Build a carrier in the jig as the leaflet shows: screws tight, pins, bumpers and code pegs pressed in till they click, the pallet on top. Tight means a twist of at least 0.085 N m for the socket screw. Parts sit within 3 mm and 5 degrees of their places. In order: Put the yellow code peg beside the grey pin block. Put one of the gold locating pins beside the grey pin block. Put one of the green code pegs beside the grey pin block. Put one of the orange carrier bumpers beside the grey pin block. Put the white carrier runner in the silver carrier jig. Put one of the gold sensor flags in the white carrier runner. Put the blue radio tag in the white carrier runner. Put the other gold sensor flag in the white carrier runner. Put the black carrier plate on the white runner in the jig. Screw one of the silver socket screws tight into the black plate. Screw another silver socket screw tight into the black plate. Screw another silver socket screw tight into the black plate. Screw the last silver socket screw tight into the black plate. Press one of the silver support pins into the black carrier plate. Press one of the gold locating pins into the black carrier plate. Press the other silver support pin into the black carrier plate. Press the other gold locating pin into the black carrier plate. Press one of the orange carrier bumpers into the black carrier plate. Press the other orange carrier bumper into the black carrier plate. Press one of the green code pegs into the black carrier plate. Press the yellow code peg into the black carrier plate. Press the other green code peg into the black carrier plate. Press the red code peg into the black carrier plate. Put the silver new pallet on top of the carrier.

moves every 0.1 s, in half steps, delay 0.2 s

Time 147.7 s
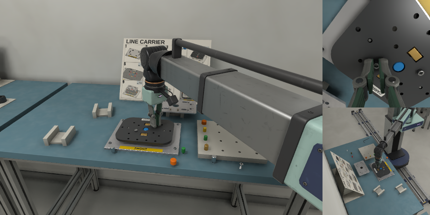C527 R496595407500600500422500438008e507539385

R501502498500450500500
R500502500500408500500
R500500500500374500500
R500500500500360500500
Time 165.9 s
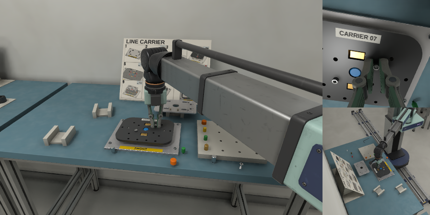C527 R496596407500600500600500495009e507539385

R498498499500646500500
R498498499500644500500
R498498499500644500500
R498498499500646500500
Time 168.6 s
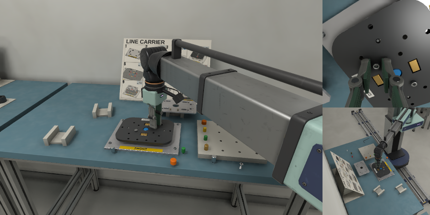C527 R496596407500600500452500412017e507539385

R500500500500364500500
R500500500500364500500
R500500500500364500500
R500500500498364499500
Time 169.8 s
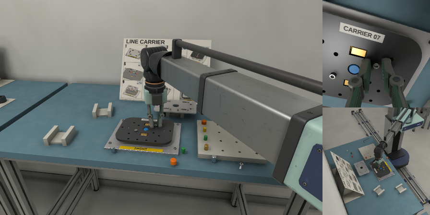C527 R496596407500600500598500517017e507539385

R500500500500364500500
R500500500500364500500
R500500500500364500500
R500500500500364500500
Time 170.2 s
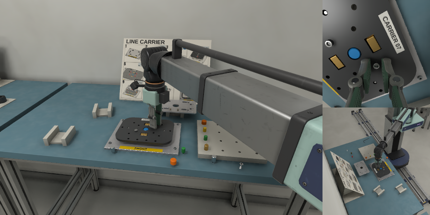C527 R496596407500600500557500582017e507539385

R500500500500364500500
R500500500500364500500
R500500500500364500500
R500500500500364500500
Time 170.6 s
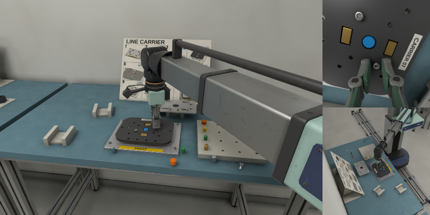C527 R496596407500600500473500596017e507539385

R500500500500362500500
R500500500500370500483
R500500500500408500500
R500500500500460500500
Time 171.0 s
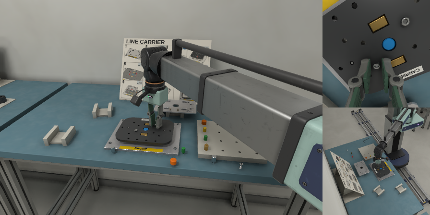C527 R496596407500600500418500557017e507539385

R500500500500530500500
R500500500500584500500
R500500500500618500500
R500500500500632500500
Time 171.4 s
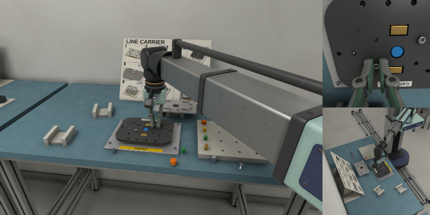C527 R496596407500600500402500517008e507539385

R500500500500636500500
R500500500500636500500
R500500500500636500500
R500500500500636500500
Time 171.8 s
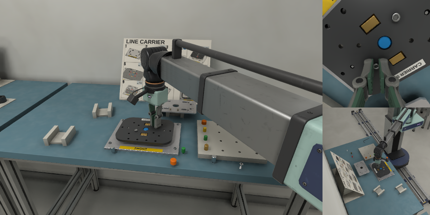C527 R496596407500600500429500571008e507539385

R500500500500636500500
R500500500500636500500
R500500500500636500500
R500500500500638500500
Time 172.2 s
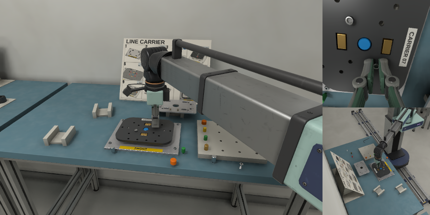C527 R496596407500600500510500600008e507539385

R500500500500638500500
R500500500500638500500
R500500500500638500500
R500500500500638500500
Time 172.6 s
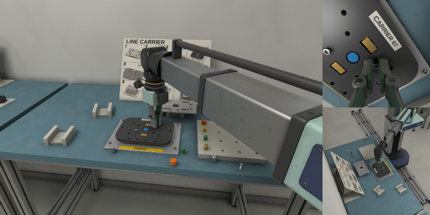C527 R496596407500600500577500564008e507539385

R500500500500638500500
R500500500500636500500
R500500500499636502500
R500500500499630502500
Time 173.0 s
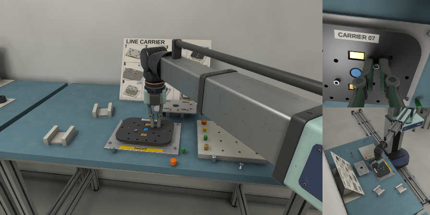C527 R496596407500600500600500490008e507539385

R500500500500594500500
R500500500500552500500
hold
hold
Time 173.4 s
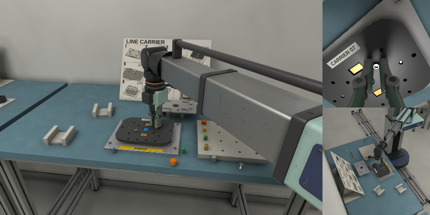C527 R496596407500600500569500427009e507539385

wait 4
R500502500
hold
hold
R500502500500542500500
R500502500500578500500
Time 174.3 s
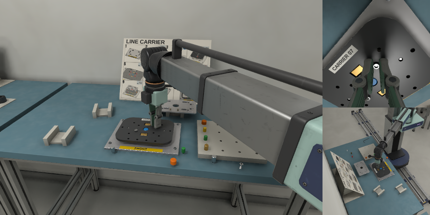C527 R496596407500600500562500422008e507539385

R500502500500578500500
hold
hold
hold
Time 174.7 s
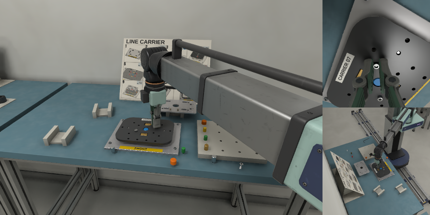C527 R496596407500600500532500405008e507539385

hold
hold
R500502500500500500514
R500502500500500500512
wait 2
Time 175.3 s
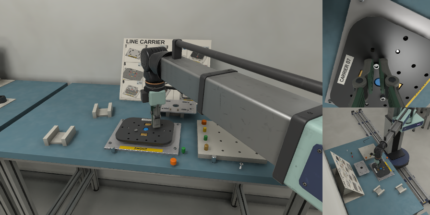C527 R496596407500600500529500404008e507539385

hold
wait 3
R501482498
R507464494500498500500
R525452480500486500500
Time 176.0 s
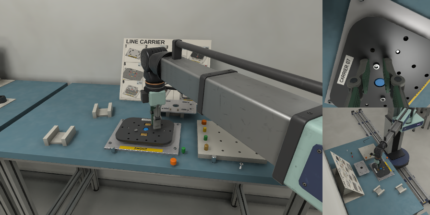C527 R496596407500600500529500404020e507539385

R549454464500470500504
R576464443500454500500
R594478429500442500500
R606488421500438500500
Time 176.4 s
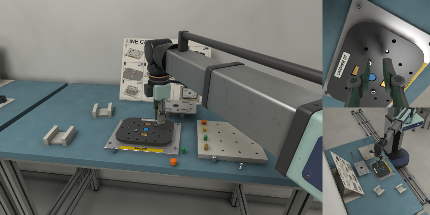C527 R499590405500600500535500406020e510534382

R610496418500436500500
R610498418500436500500
R610500418498436499500
R610500418499434497500
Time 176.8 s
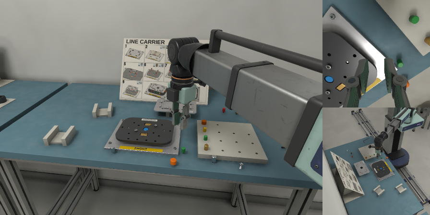C527 R518587391499600500568501426024e526531369

R610502418499434497500
R612502417501436498500
R610506418500436500500
R603516424500438500500
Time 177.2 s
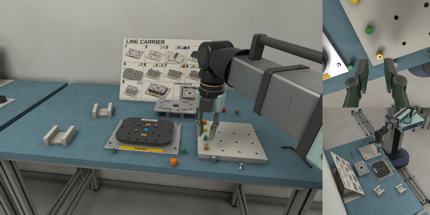C527 R537587377500600500590500457024e542531355

R591530432500442500500
R566540450499454497500
R542542467499466497500
R519530486501480498500
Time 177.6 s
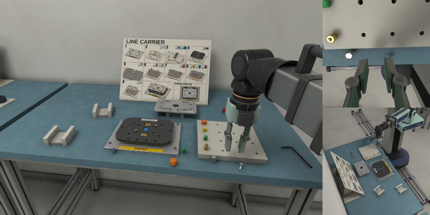C527 R552589366499600500599501487024e558534341

R507518494500490500500
hold
hold
hold
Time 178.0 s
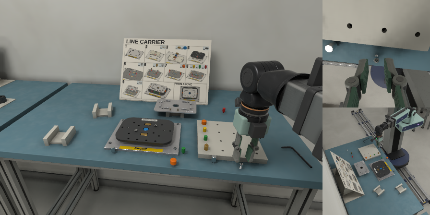C527 R557595362500600500600500502024e562538337

R500508500
R500518500
R500526500
R500528500
hold
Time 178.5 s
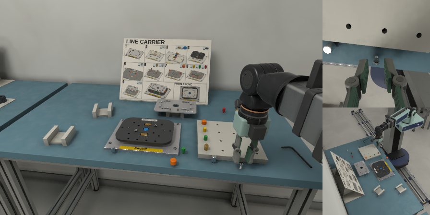C527 R557597362500600500600500502024e562539337

R500510500
hold
hold
R500500500500500500476
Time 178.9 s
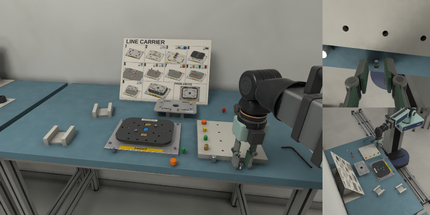C527 R557600361500600500600500502024e562542337

hold
hold
hold
hold
hold
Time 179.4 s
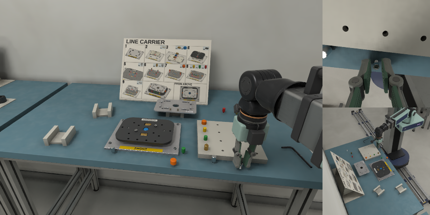C527 R557600361500600500600500502008e562542337

hold
hold
R499482502500496500500
R497464503500488500500
R491446507500466500500
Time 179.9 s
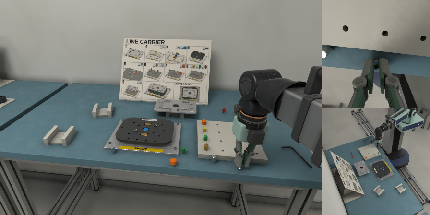C527 R557600361500600500600500502008e562542337

R481442509500442500500
R466446519500420500500
R455452525498410499500
R446464532500406500500
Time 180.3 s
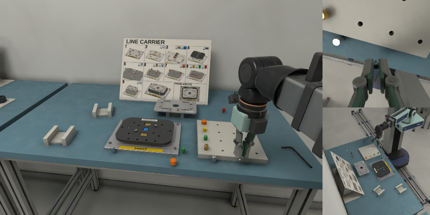C527 R555591363500600500597500524008e561536338

R440474536500406500500
R435484538500404500500
R433490537500404500500
R433496537500404500500
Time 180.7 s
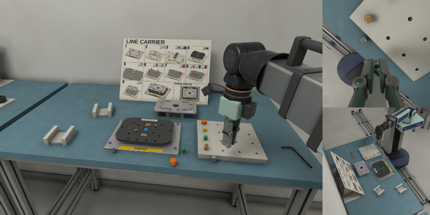C527 R546585368500600500571500570008e554531343

R433498537500406500500
R432500539500406500500
R432500539499404502500
R432500539499404502500
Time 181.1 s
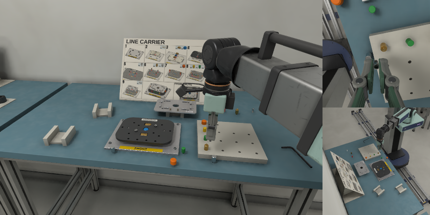C527 R535584374501600500524500597008e544529350

R434500540499404502500
R432500539500404500500
R433500537500404500500
R433500537500406500500
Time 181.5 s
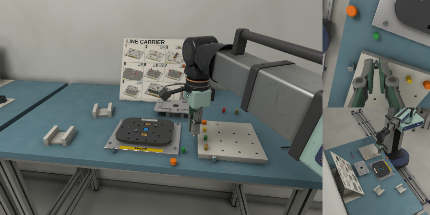C527 R525584380500600500476500597008e534529357

R433500537499406502500
R434502540499406502500
R432502539499404502500
R432506539502404501500
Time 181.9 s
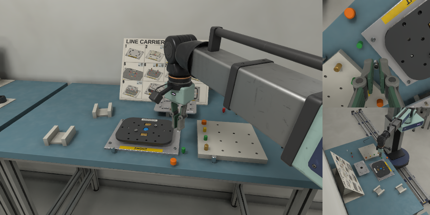C527 R513584387500600499424501565008e524529364

R435508538502404501500
R438516535502408501500
R446520532500414500500
R458524524500430500500
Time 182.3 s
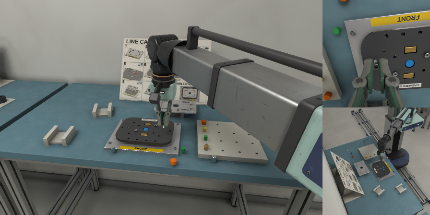C527 R501585393500600500401500515008e514530370

R472524515499448502500
R486518507499468502500
hold
hold
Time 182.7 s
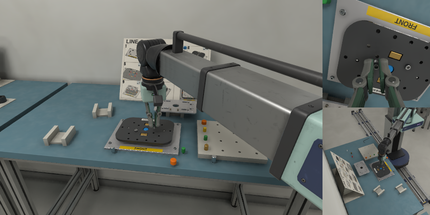C527 R495589397500600500403500476008e506533375

hold
hold
R503510499
R503518499
R503524499
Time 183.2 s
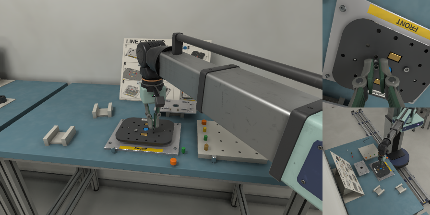C527 R494590397500600500404500472008e506534375

R500522500
R500520500
R500518500
hold
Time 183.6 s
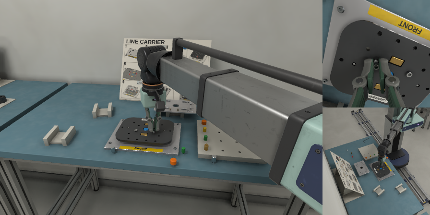C527 R495594397500600500404500472008e506537375

hold
R500504500501500498500
hold
hold
hold
